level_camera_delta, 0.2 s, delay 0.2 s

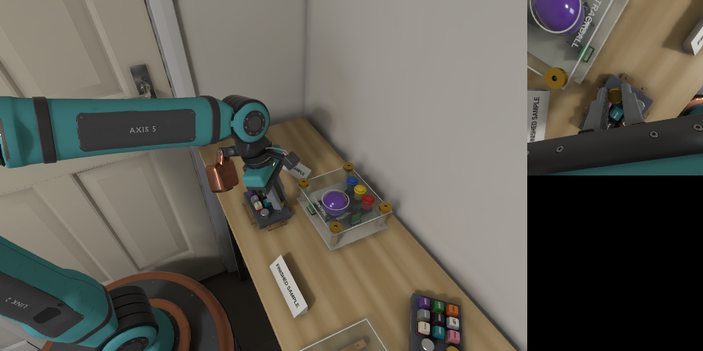R -3 571 493, 28 95 -12, -39 0 -92, 19. Camera 632, -5 70 71, 100 7 0

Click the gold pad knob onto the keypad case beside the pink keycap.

R500506501500500500481
